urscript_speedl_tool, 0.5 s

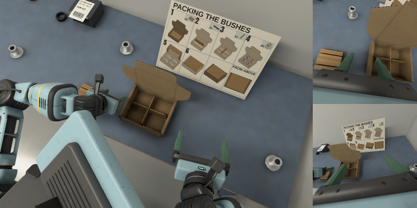R 122 651 129, 20 51 84, 97 1 -24, 110. L -161 859 347, 26 80 53, 90 -1 -43, 64. Base. Camera 990, 0 94 34, 100 0 0

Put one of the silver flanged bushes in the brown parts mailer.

speedl(in_tool([0.000, 0.000, 0.000, 0.00, 0.00, 0.00]), a=5) # right
rq_move(0) # right
speedl(in_tool([0.137, -0.127, 0.105, -0.04, 0.07, 0.05]), a=5) # left
rq_move(107) # left
set_base([0.000, 0.000, 0.000])
